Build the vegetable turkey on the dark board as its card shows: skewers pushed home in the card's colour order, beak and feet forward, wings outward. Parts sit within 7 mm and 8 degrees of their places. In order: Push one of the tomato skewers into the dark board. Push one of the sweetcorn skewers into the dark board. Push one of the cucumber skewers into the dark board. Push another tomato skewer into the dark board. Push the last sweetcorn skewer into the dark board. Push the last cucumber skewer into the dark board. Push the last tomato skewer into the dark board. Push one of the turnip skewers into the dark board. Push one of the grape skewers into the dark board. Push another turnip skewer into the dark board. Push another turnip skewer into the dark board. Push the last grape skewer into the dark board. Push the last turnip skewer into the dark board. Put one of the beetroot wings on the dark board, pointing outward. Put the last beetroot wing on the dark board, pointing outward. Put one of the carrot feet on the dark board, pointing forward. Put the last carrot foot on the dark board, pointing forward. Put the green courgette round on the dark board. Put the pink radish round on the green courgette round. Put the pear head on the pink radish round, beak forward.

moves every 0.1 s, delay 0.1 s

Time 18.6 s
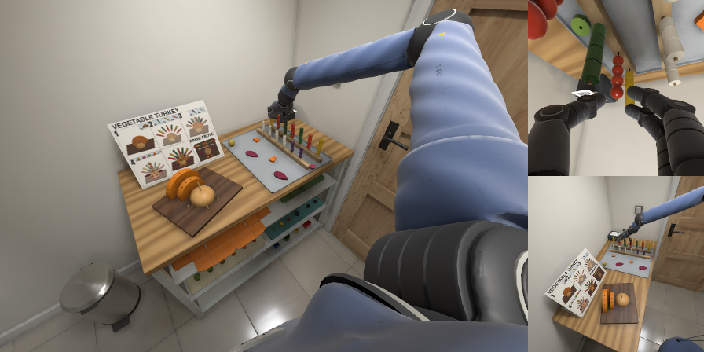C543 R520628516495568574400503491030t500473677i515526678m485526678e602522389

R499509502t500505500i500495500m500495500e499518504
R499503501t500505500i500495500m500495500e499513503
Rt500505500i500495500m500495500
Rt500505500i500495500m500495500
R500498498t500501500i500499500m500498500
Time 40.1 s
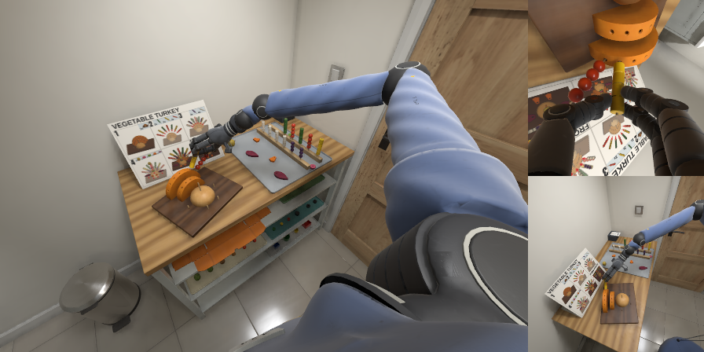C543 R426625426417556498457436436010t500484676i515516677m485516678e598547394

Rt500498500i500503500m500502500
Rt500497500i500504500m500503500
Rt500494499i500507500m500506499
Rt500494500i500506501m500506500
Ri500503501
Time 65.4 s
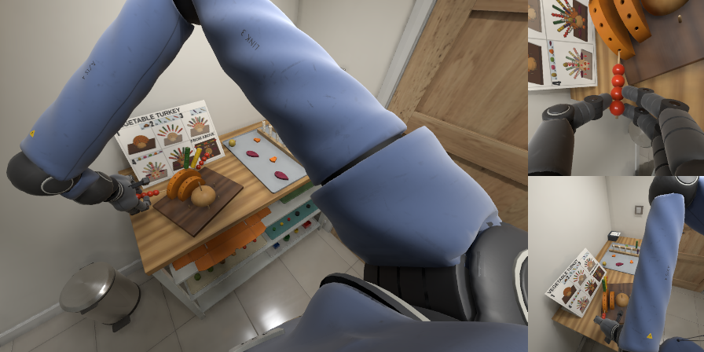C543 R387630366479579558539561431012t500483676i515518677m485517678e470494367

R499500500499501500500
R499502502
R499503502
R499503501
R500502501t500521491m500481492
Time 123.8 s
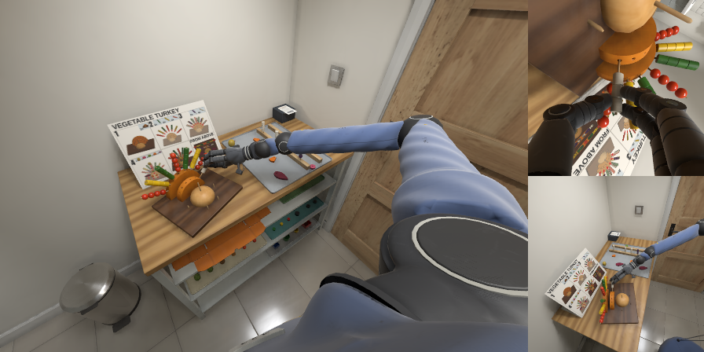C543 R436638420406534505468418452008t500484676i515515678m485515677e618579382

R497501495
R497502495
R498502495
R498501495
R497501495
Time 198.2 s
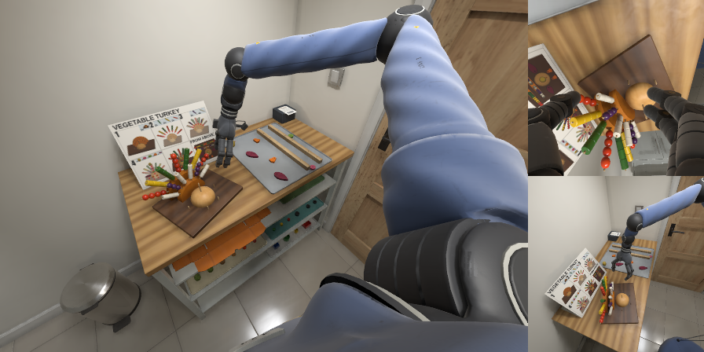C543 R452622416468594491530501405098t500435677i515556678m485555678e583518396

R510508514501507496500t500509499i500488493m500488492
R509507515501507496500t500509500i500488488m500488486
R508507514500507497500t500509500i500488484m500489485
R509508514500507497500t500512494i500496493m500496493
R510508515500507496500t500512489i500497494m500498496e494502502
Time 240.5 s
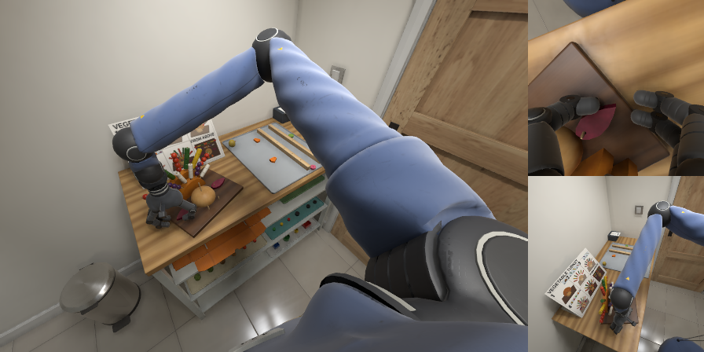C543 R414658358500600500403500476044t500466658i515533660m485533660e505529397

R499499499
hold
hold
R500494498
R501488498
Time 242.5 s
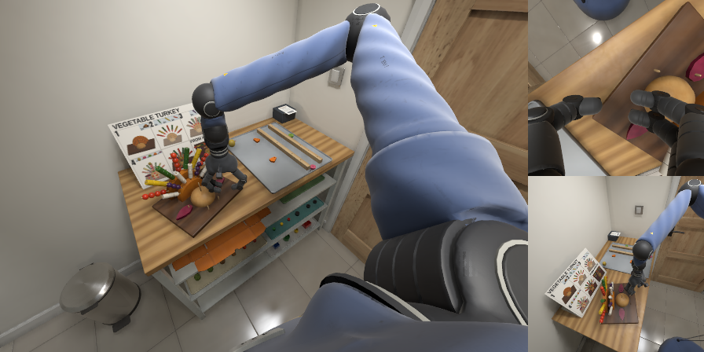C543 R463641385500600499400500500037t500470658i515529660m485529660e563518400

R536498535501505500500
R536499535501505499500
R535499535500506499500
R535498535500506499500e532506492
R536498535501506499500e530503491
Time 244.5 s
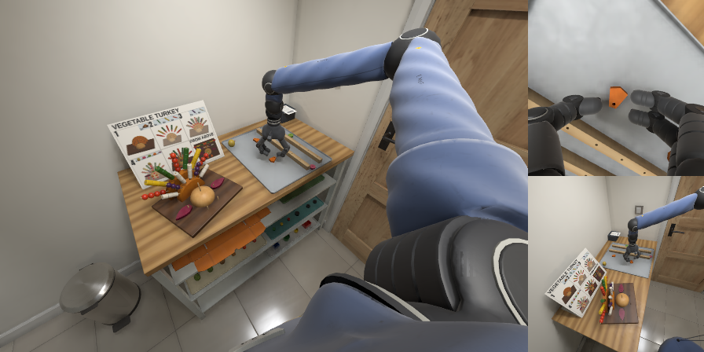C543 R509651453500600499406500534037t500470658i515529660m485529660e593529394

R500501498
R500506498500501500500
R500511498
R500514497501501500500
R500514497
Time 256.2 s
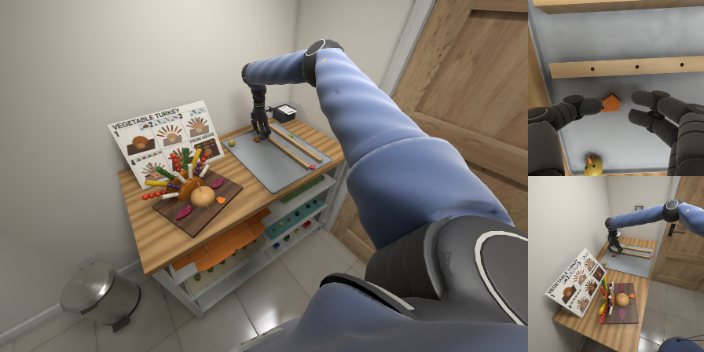C543 R492653500501600500549500413036t500470658i515529660m485529660e541536403

R501503498
R501503498
R501504498
R501504498500500501500
R501503498
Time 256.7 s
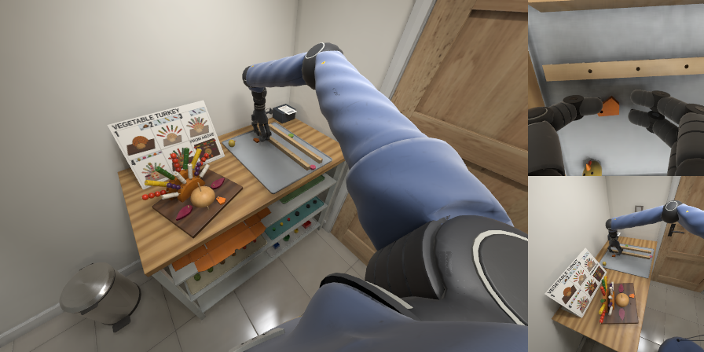C543 R493656500501600500549500413036t500470658i515529660m485529660e541538404

R501503498
R500504498e492516501
R499504498e491516501
R500503497e492516500
R500502498e491516500
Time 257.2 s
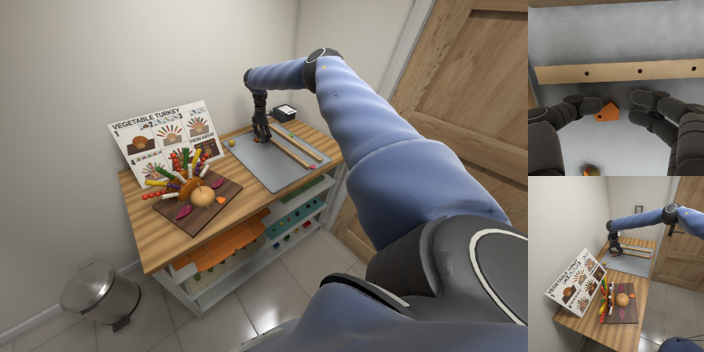C543 R493659500500600500549500413036t500470658i515529660m485529660e541541404

R500503498e490514500
Re490510500
hold
hold
hold
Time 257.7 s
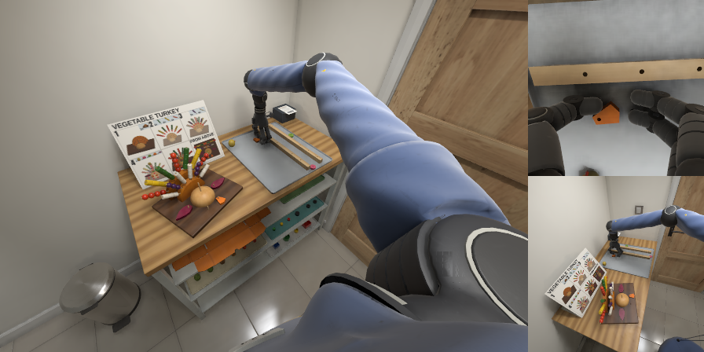C543 R493661500500600500549500413036t500470658i515529660m485529660e542543404

hold
R500498496
R499498494
R498497492
R497497490
R496498489
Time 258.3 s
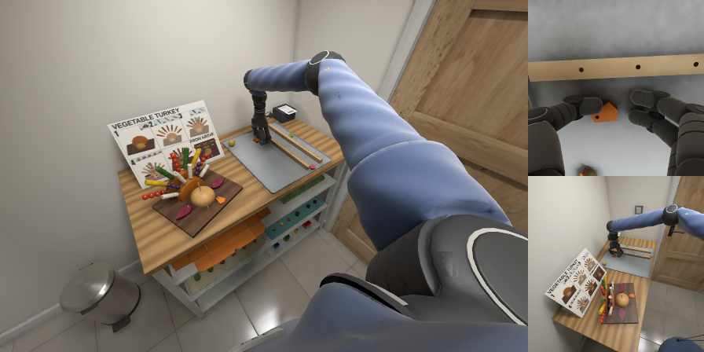C543 R492660498500600500549500413036t500470658i515529660m485529660e544542404

R496498489
R497498491
R498498494
hold
hold
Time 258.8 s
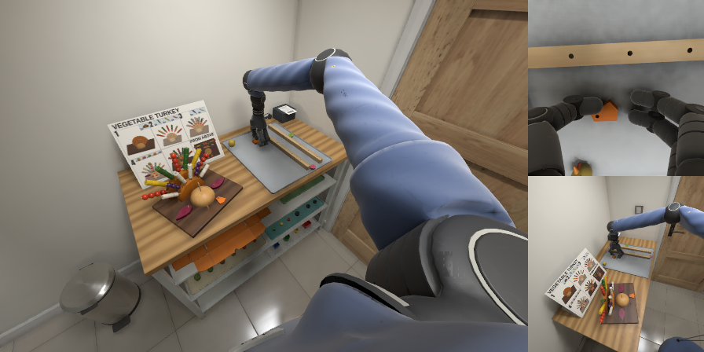C543 R491660494500600500549500413036t500470658i515529660m485529660e547541404

R500499498
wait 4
R500497498
R501494498
R501489498500498500500
R504484496500492500500
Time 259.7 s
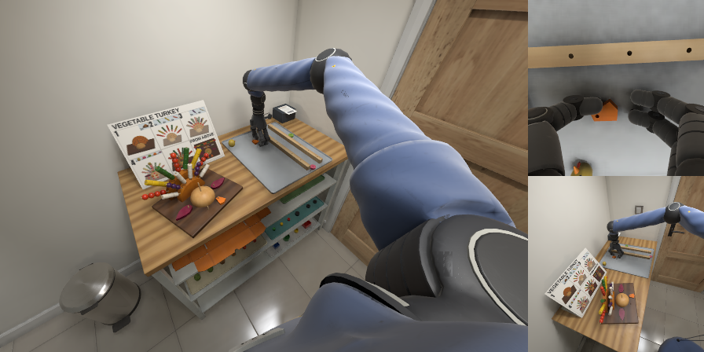C543 R491660494500600500549500413036t500470658i515529660m485529660e548540404

R507480494500486500500
R510479492500480500500
R512480490500475499500
R513481488499473499500
R512481488499472500500
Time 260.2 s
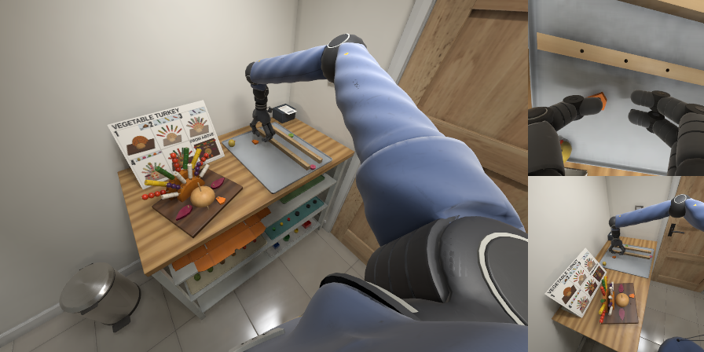C543 R495651491500600501574500432036t500470658i515529660m485529660e555531403

R510482489499472500500e510492498
R508484490499472500500e507497499
R501490493499472500500e498495499
R492495497500471500500e487498501
R485500503500471499500e477509504
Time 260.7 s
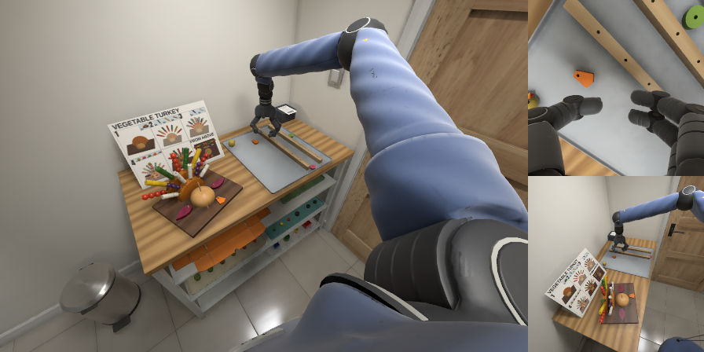C543 R500643487500600500598500481036t500470658i515529660m485529660e562524401

R482506507500472499500e470514505
R481508509500472500500
R482508508500472500500
R484507508500475500500
R486507507500479500500
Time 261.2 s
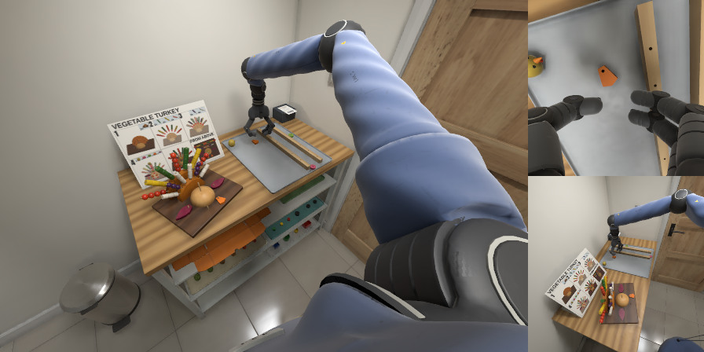C543 R491646491500600500593500536036t500470658i515529660m485529660e549526402

R490506504501486500500
R494504501501492500500
R499501500501496500500
hold
R500498498
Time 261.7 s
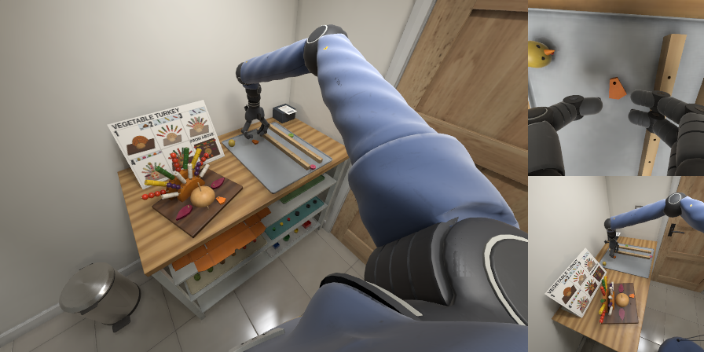C543 R486650494501600500581500558036t500470658i515529660m485529660e541528402

hold
R499499498
R499502498
R499506498
R499510498
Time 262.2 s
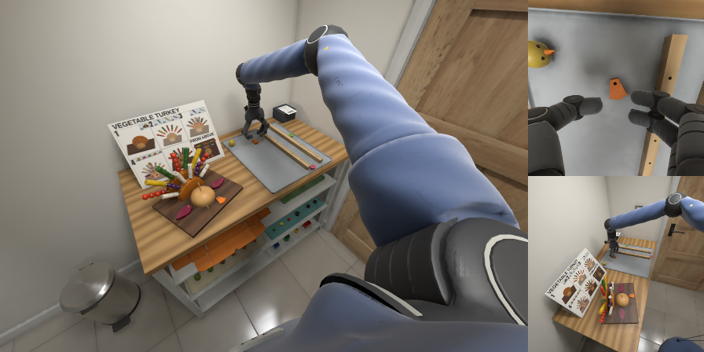C543 R486651494501600500582499558036t500470658i515529660m485529660e541528402

R498513497500500501500
R498514497
R500513497t500507500i500496499m500496500
R500509498i500495500
R499504498i500495500m500495500
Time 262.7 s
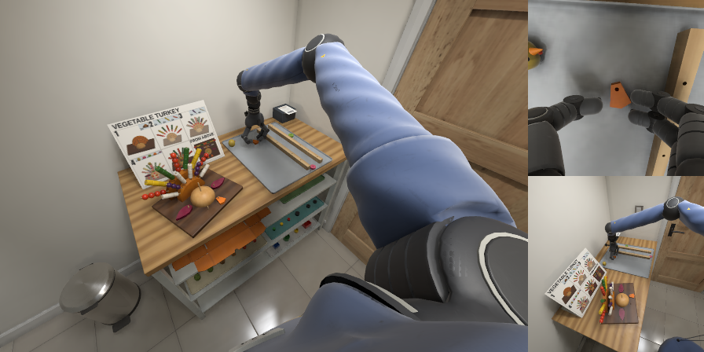C543 R485659493500600500582500558034t500472658i515528660m485528660e540533403

R499501498i500495500m500495500
Rt500501500i500495500m500496500
Rt500502500i500495500m500496500
Rt500502500i500495500m500496500
Rt500503500i500495500m500496500
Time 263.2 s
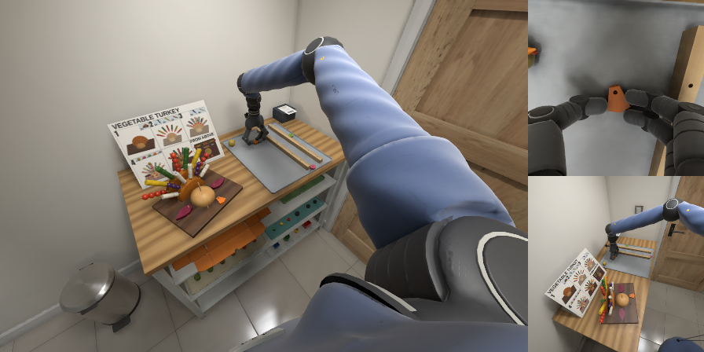C543 R485660493500600500582500558021t500478658i515520660m485521660e540534403

Rt500498500i500500499m500496500
Rt500501499i500499499m500499500
Rt500503498i500497498m500498499
R500497498t500504498
R500496498
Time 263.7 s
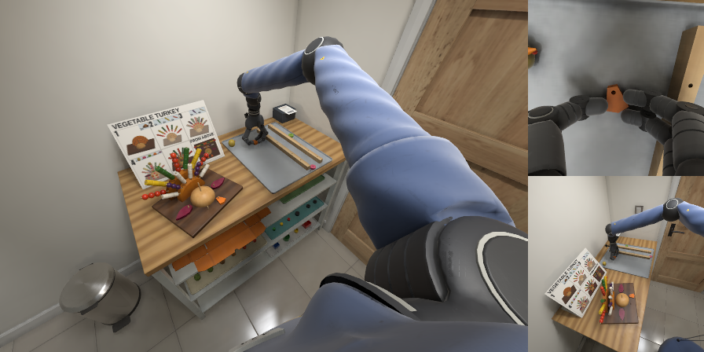C543 R485660493500600500582500558018t500478658i515519660m485518660e540534403

R500493499t500504499i500496499m500497499
R500489498
R498482493m500497498
R496475487
R494474477
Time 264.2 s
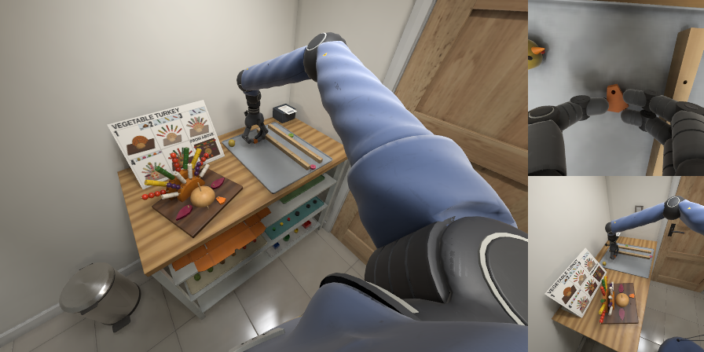C543 R485656492500600500582500558017t500478659i515518660m485518660e542531403

R491476467500500499500
R487480458
R485484453500499499500t500505498i500495498
R484491451t500506497m500496498e515498499
R483495450499499499500i500494497e515508501
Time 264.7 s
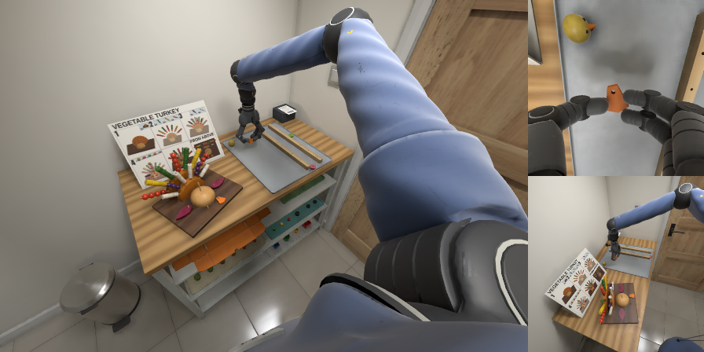C543 R479645474501600502581498558017t500478659i515518660m485518660e553519400

R484498450e510507501
R484498450499499500500e507499499
R483498448499499500500e502497499
R483498448499499499500e499500500
R484499449499499499500e497502501
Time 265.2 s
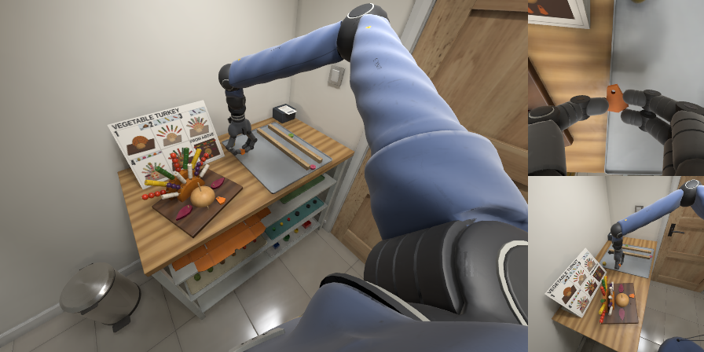C543 R470644447502600502580497560017t500478659i515518660m485518660e560518400

R484500450500499499500e495501501
R484500450e493501501
R483499449499499500500e491501501
R484498449499499499500e488499501
R484498449500499499500e482493499
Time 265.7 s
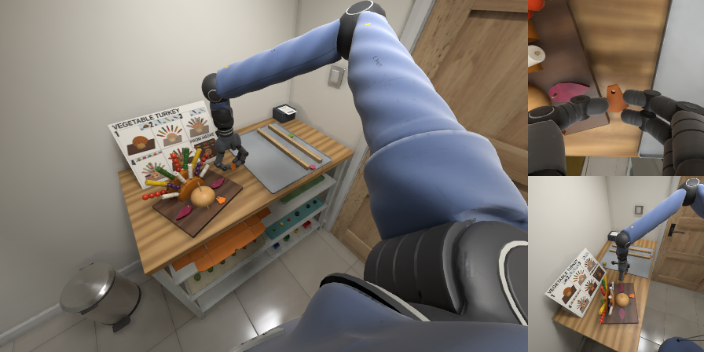C543 R461644419503600503579496561017t500478659i515518660m485518660e558517400

R483498449e479490498
R483498449499499499500
R484498450
R484500450500499500500
R484500451500499500500
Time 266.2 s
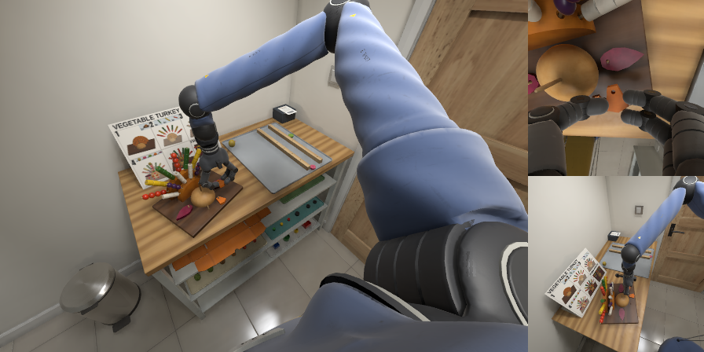C543 R453644391505600504578494563017t500478659i515518660m485518660e546513399

R485501454500499499500e472501499
R488505463e475502499
R492509474
R496509486
R499508494
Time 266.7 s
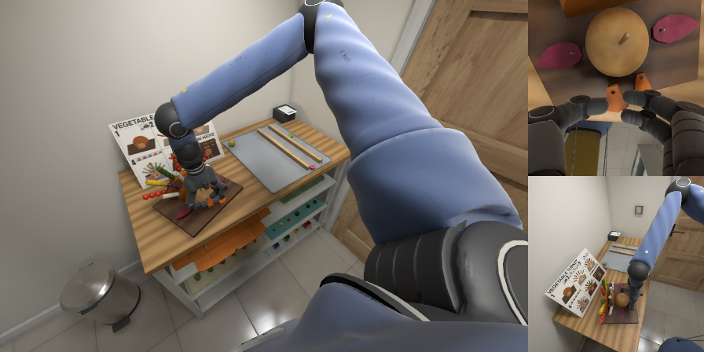C543 R446647370505600505577493564017t500478659i515518660m485518660e532513399

hold
hold
hold
hold
R499499499
R499501500497499503500
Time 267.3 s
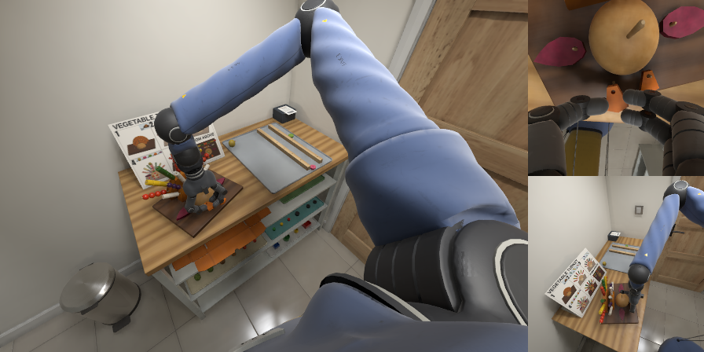C543 R446649369505600504577493564017t500478659i515518660m485518660e531515399

R499502502496499505500
R501503502497500504500
R500503499
R499503498
R499503498
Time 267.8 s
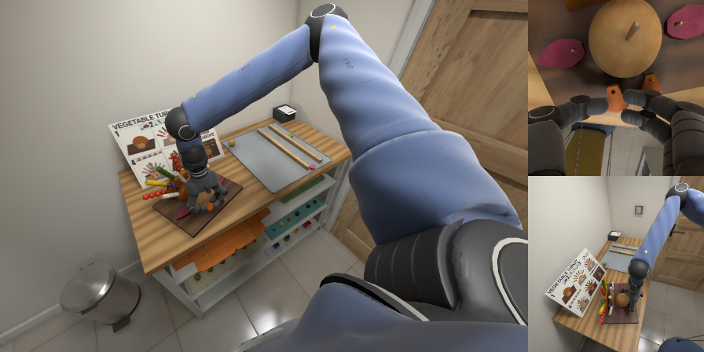C543 R445651369500600500577500564017t500478659i515518660m485518660e537518401

R500503499
R500503499
R500498499
hold
hold
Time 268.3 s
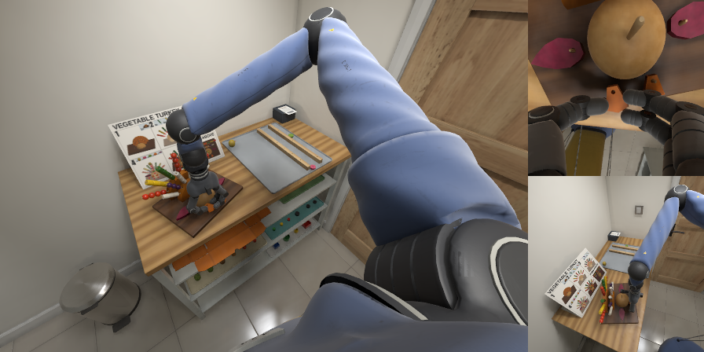C543 R445652370500600500577500564017t500478659i515518660m485518660e537519401

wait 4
R499499499
hold
R500500499
R501500498
hold
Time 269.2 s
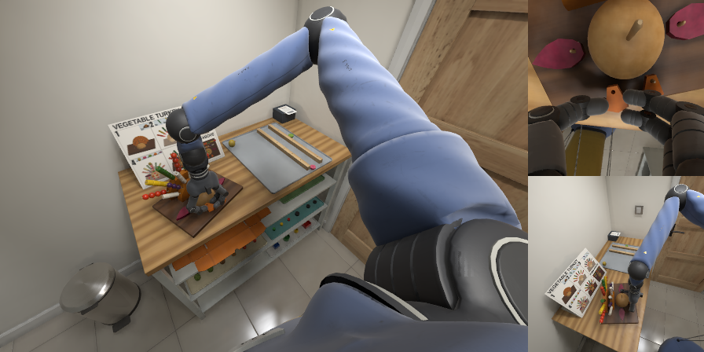C543 R445652370500600500577500564017t500478659i515518660m485518660e537519401

R500500497
R499500498
hold
R499500499
hold
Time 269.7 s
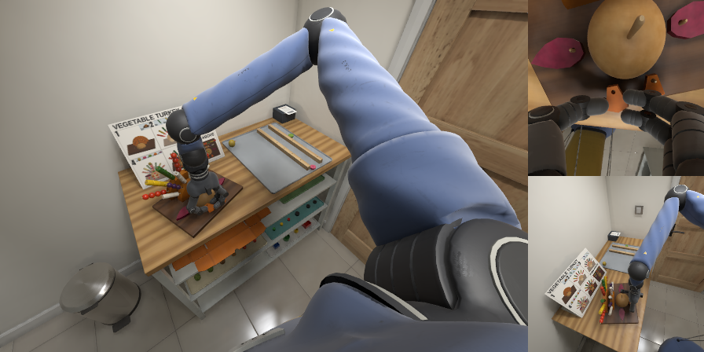C543 R445653369500600500577500564017t500478659i515518660m485518660e537520401

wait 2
R500500499
R500502498
R500503498
R500503498
R500503498
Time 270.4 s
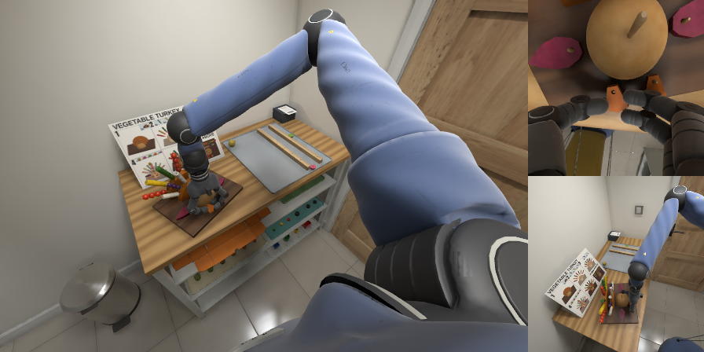C543 R445654369500600500577500564017t500478659i515518660m485518660e537521401

R500504498
R500503498
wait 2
Rt500505498i500495498m500497499
Rt500502499i500498499m500499499
Rt500499500i500501500m500501500
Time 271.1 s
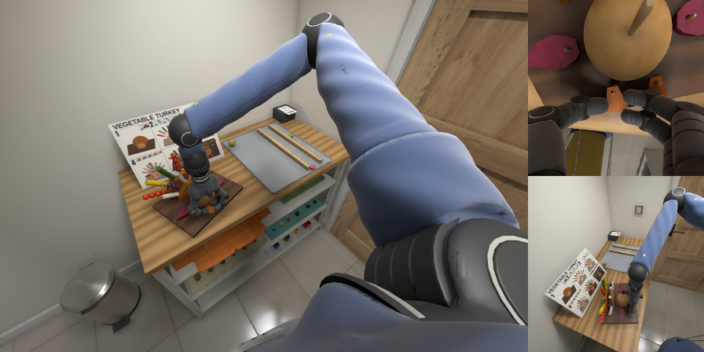C543 R445656369500600500577500564017t500478659i515519660m485518660e537522401

Rt500498500i500502500m500502500
Rt500496500i500504500m500504500
Rt500495500i500506500m500506500
Rt500497500
hold
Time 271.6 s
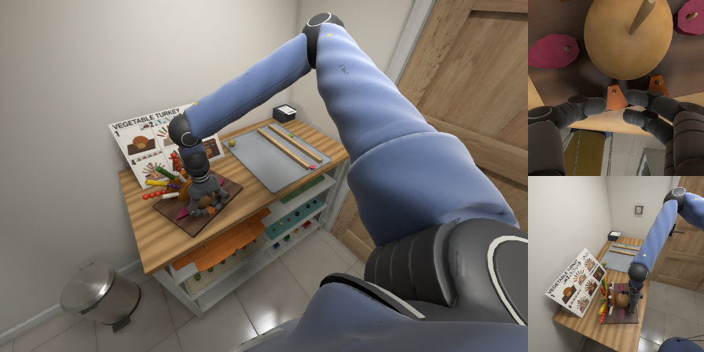C543 R446656369500600500577500564025t500475659i515522660m485522660e536522402

hold
R499499499
R499498499
R500494499
R500489499
R500482500
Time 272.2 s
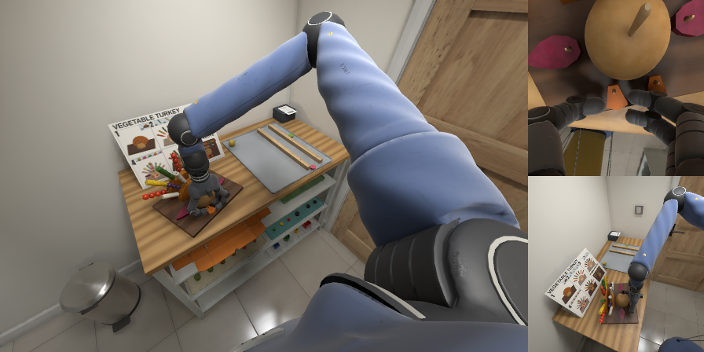C543 R446654369500600500577500564029t500473659i515525660m485525660e537522401

R501476502501501500500t500498500i500502500m500502500
R506476509500504500500t500494500i500506500m500506500
R512481518500506500500m500506500e523490498
R520490529500510499500e531496500
R525497537500513499500e536503501
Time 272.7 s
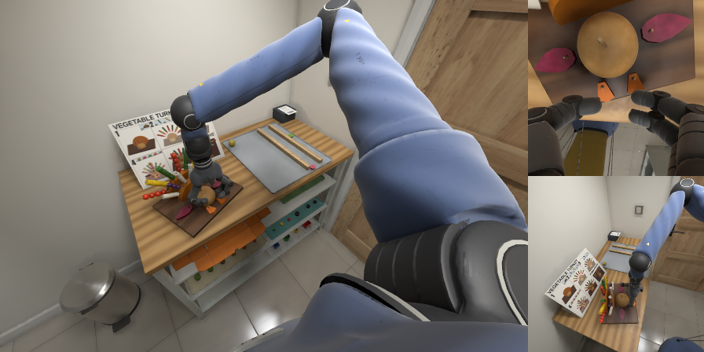C543 R450644376500600500581500559039t500468659i515530660m485530660e544515400

R527500542500514500500e537506500
R528500543501514500500
R528500542501514500500
R527500541501514500500
R527501542501515499500e526505497
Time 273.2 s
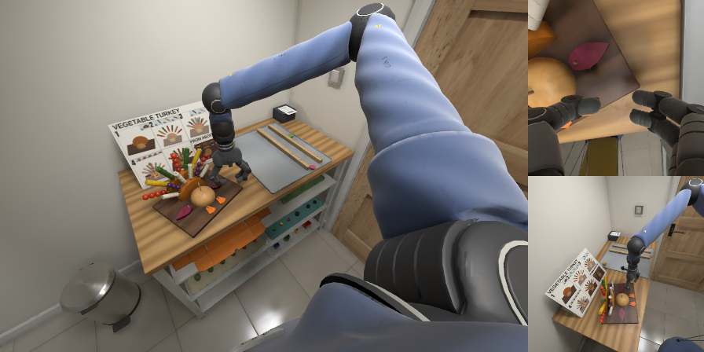C543 R465645400499600500594501534041t500468659i515531660m485531660e564518399

R528501542501515499500
R528500542501514500500
R528499543501514500500
R529500543501514499500e516506498
R528500542501515499500e513505498
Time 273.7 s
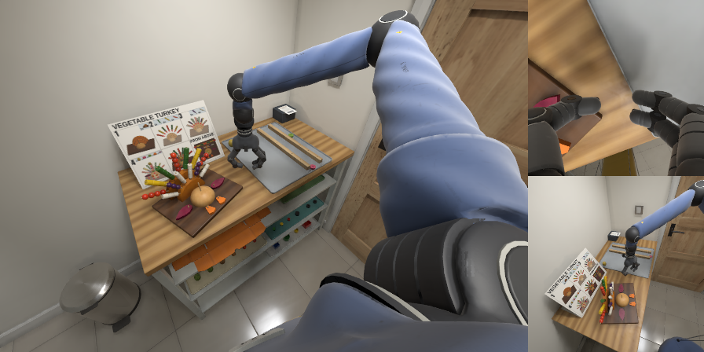C543 R481645425500600500600500507041t500468659i515531660m485531660e578521397

R527500542501515500500e512506498
R528500542501514500500
R528500542501514500500
R528500542501514499500
R528500543501514499500
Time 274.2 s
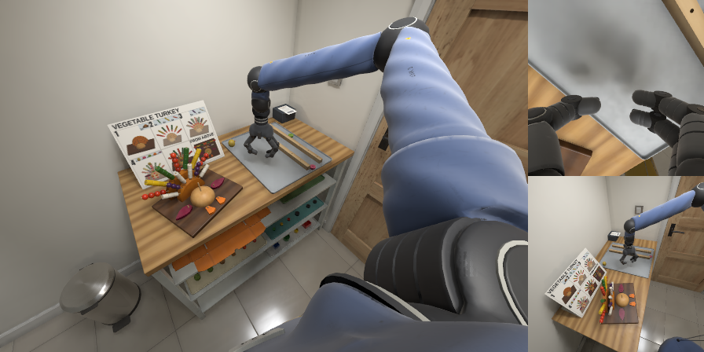C543 R497646449499600499598500479041t500468659i515531660m485531660e585524396

R527500543502515500500e498506502
R528500542502515500500
R528499542501514499500
R528499542501514499500
R527499542502514499500
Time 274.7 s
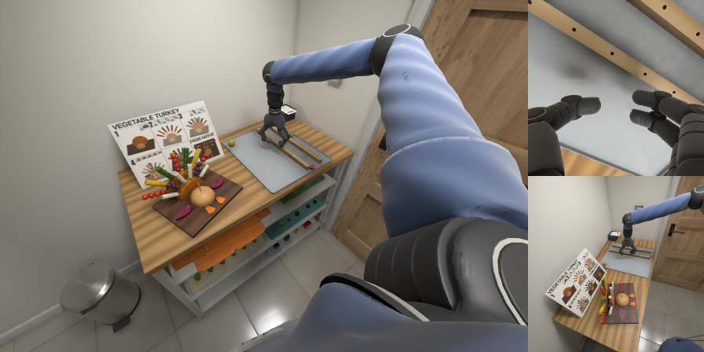C543 R512647474500600499588500452041t500468659i515531660m485531660e584527397

R527499542502514500500
R527499542501514500500
R527499543501515499500
R526500542502514499500
R524500538502513499500
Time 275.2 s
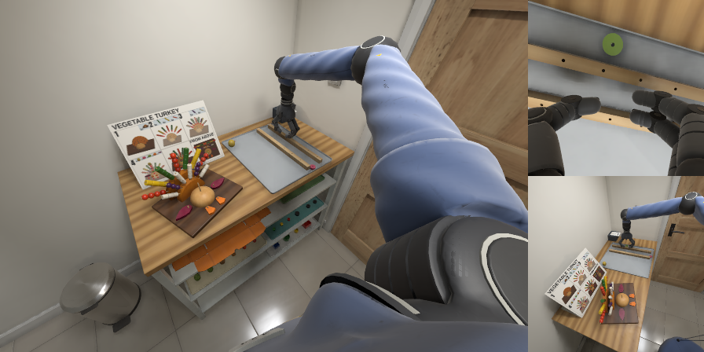C543 R528648498499600499571500429041t500468659i515531660m485531660e574534400

R522501532501511499500
R514501522501508499500
R507500512502504499500
R502499504
R501499499501501499500
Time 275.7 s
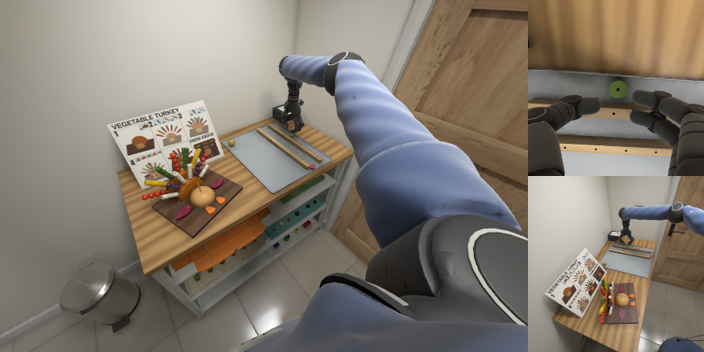C543 R538650512500600500559500419041t500468659i515531660m485531660e557543403

hold
hold
hold
R500500496
R501502496
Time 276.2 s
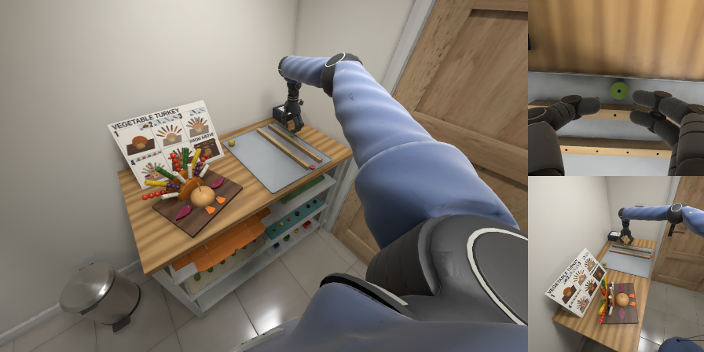C543 R538650513500600500559500419041t500468659i515531660m485531660e556543404

R502503496
R501504497
R501504497500499500500
R501503497
R501503496
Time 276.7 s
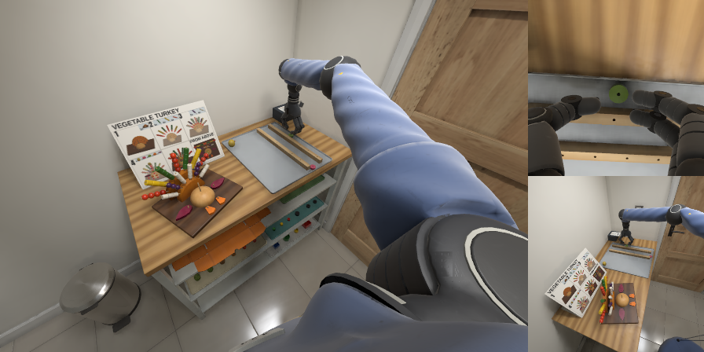C543 R538653513500600500559500420041t500468659i515531660m485531660e555545404

R501504496
R502504496
R501504496
R500503496
R500503496
